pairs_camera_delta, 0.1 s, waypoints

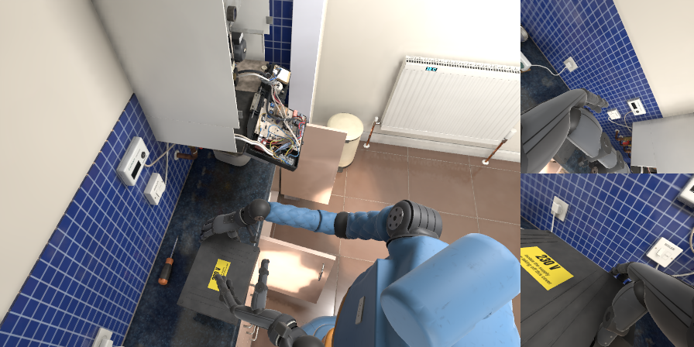R -141 238 1237, -18 64 75, -98 -16 -11, 96, tips 17 -17 120, 30 117 117, 6 108 123, -18 107 121. L -40 228 789, -18 -82 55, 87 -40 -30, 96, tips 17 13 122, 29 -106 124, 6 -107 125, -18 -107 121. Camera 1302, -4 -55 -84

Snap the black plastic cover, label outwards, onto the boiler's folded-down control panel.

R: position x=+0 y=+0 z=+0 rotation rx=-0.4 ry=+0.0 rz=+0.0 thumb thumb_x=+3 thumb_y=+26 thumb_z=+7 index index_x=-1 index_y=-23 index_z=+7 middle middle_x=+0 middle_y=-11 middle_z=+1 ring ring_x=-1 ring_y=-5 ring_z=+1 | L: position x=+0 y=+0 z=+0 rotation rx=+0.1 ry=+0.0 rz=+0.0
